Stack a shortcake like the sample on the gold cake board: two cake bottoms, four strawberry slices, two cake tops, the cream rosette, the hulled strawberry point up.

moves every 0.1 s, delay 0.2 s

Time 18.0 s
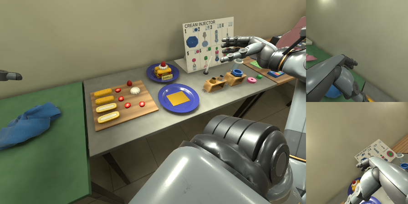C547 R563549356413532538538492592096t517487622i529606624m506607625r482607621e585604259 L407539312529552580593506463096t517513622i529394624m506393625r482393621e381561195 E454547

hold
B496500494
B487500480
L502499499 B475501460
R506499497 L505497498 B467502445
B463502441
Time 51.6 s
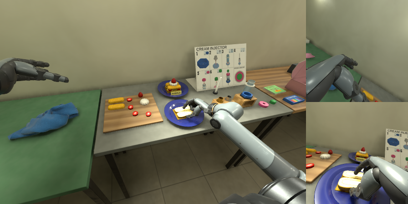C539 R547618372447583519496475597025t516518623i526575625m506544575r487540566e606599257 L421542338545552573583506445096t517513622i529394623m506393625r482393621e373562227 E477539

hold
hold
R500489499
R500478499e507489504
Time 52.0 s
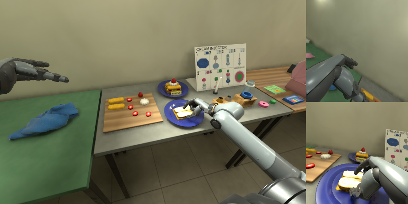C539 R547618372447583519496475597025t516518623i526575625m506544575r487540566e606599256 L421542338545552573583506445096t517513622i529394623m506393625r482393621e373562227 E477539

R500474499e508488506
R500476500e505491506
R500485500e502495504
Re501498502
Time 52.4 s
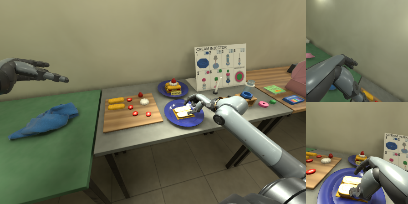C539 R547608371447583519496475597025t516518623i526575625m506544575r487540566e609595258 L421542338545552573583506445096t517513622i529394623m506393625r482393621e373562227 E477539

R500500500
hold
hold
Rt500496501i500505501
Rt500487501i501515501
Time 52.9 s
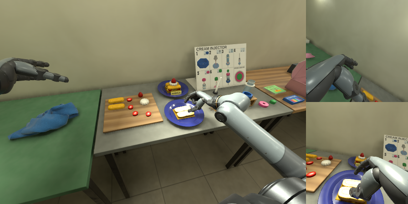C539 R547606371447583519496475597025t516518623i526575625m506544575r487540566e609594259 L421542338545552573583506445096t517513622i529394623m506393625r482393621e372562227 E477539

Rt500478501i502524500
Rt501477499i502523498
Rt501481497i502515497
hold
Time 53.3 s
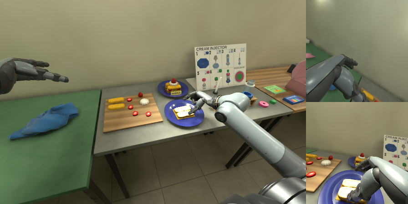C539 R547606371447583519496475597052t516501625i528595626m506544575r487540566e609594259 L421542338545552573583506445096t517513622i529394623m506393625r482393621e373562227 E477539

hold
hold
R492497504500499500500t500503501i500497501
R483494508501498499500t500508502i499492501
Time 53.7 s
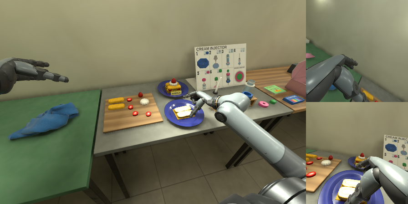C539 R547606371447583519496475597070t517487622i529604624m506544575r487540566e609594259 L421542338545552573583506445096t517513622i529394623m506393625r482393621e373562227 E477539

R475493512501497499500t500511502i499489501
R470493514500496499500t500511501i499489499
R468493515500495498500t499510497i499491494
R467494515501495498500t500509493i500490489
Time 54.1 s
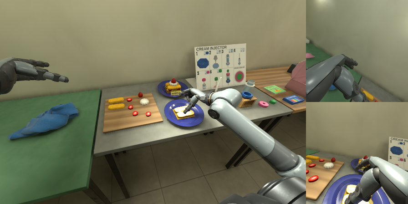C539 R537604376448583517491474596053t517498624i528592625m506544575r487540566e608594269 L421542338545552573583506445096t517513622i529394623m506393625r482393621e373562227 E477539

R467495515500495498500t500511487i499489485
R467496515499494497500t500511486i499490489
R467496516499494497500t500510490i500497494
R467497516498494497500t500503496i500497499
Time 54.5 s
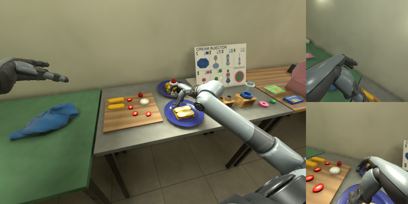C539 R524602382449585513483475595034t517511615i527578612m506544575r487540566e604593280 L421542338545552573583506445096t517513622i529394623m506393625r482393621e372562227 E477539

R467498516498494496500t500503499
R467499516497494496500i500498500m500500499
R466500516497494497500m500499500
R466501516496494496500
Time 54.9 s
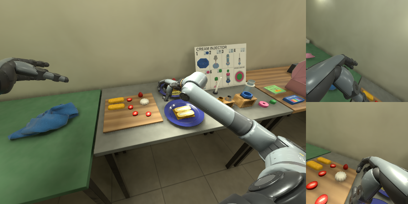C539 R509601389453588506473479594025t517517608i526574609m506544575r487540566e597590296 L421542338545552573583506445096t517513622i529394623m506393625r482393621e373562227 E477539

R466502516496494496500
R467503517496494496500
R467504516495494496500m500501500
R467504516495494496500
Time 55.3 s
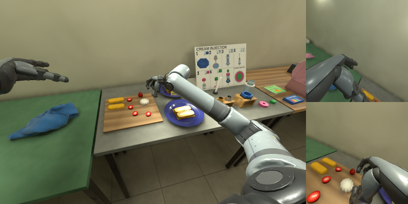C539 R492602397459591494461489591023t517519608i526574609m506543575r487540566e580587313 L421542338545552573583506445096t517513622i529394623m506393625r482393621e373562227 E477539

R467506516495495496500
R467507516495496496500
R468509515495496496500
R471509514495496497500
